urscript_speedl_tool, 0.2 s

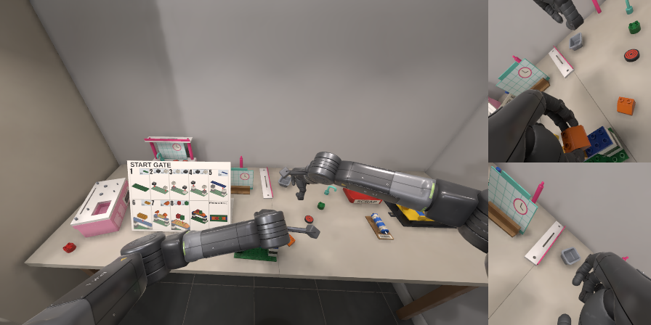R 197 492 471, 0 100 0, -5 0 100, 26, tips 17 18 107, 16 75 108, 6 43 74, -10 40 66, -21 39 59. L 86 555 329, -1 100 0, -9 0 -100, 28, tips 15 -25 124, 24 -67 125, 6 -68 125, -10 -42 59, -21 -41 53. Base. Camera 1483, 0 60 80, 100 0 0

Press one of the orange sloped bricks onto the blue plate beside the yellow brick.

speedl(in_tool([0.000, 0.000, 0.000, 0.00, 0.00, 0.00]), a=5) # right
rq_move(184) # right
set_thumb([0.000, 0.000, 0.000]) # right
set_index([0.000, 0.000, 0.000]) # right
set_middle([0.000, 0.000, 0.000]) # right
set_ring([0.000, 0.000, 0.000]) # right
set_little([0.000, 0.000, 0.000]) # right
speedl(in_tool([0.021, 0.004, 0.034, 0.00, 0.00, 0.02]), a=5) # left
rq_move(219) # left
set_thumb([0.007, 0.000, 0.000]) # left
set_index([-0.004, 0.005, -0.003]) # left
set_middle([0.000, 0.000, 0.000]) # left
set_ring([0.000, 0.000, 0.000]) # left
set_little([0.000, 0.000, 0.000]) # left
set_base([0.000, 0.000, 0.00])
